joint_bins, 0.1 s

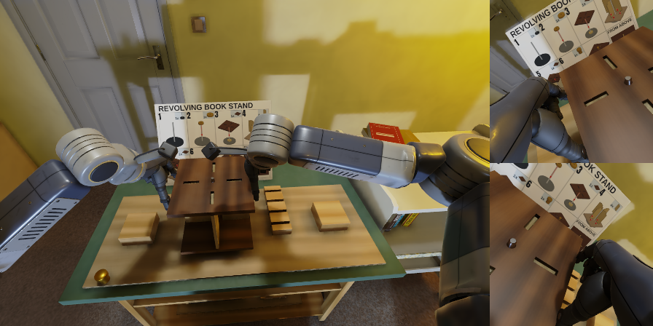R joints 26 95 -83 99 60 -85 74, 523 -54 203, 2 -1 -100, 100 -1 2, 60, tips 11 -4 125, 13 98 125, 6 43 72, -10 41 64, -21 39 58. L joints 49 73 -66 109 56 -85 54, 511 152 202, 2 -21 -98, -100 0 -2, 61, tips 12 5 125, 13 -99 125, 6 -44 73, -10 -40 65, -21 -39 59. Torso joints 535. Base. Camera 118 -5 606, 76 -5 -64, -7 -100 0

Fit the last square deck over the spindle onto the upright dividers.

129 128 128 129 128 128 127 161 128 128 128 128 128 128 128 128 128 128 128 128 128 128 128 130 128 128 128 129 128 126 162 128 128 128 128 128 128 128 128 128 128 128 128 128 128 128 128 128 128 128
